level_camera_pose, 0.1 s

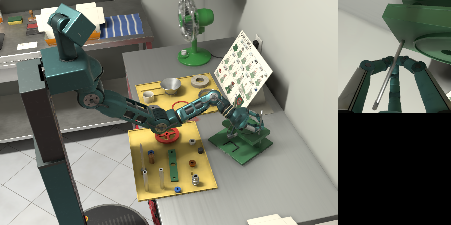R 356 1215 1335, 86 50 6, -5 -5 100, 0, tips 0 -9 153, 6 4 154, -3 2 152. Base. Camera 1356, -3 64 77, 100 4 0
R589804584586550506495495600000t500500500i500500500m500500500 B500500500

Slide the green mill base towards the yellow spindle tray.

R583802583586551505496496600041t500529480i464479466m531482471
